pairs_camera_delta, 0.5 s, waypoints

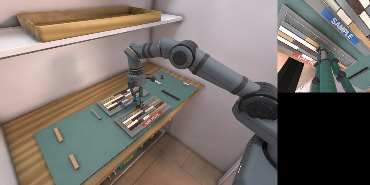R 3 63 807, 9 84 54, -58 -40 71, 24. Camera 612, 4 -79 -61

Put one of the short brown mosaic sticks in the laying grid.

position x=+22 y=-2 z=+25 rotation rx=+0.0 ry=-6.0 rz=-5.8 grip=-5
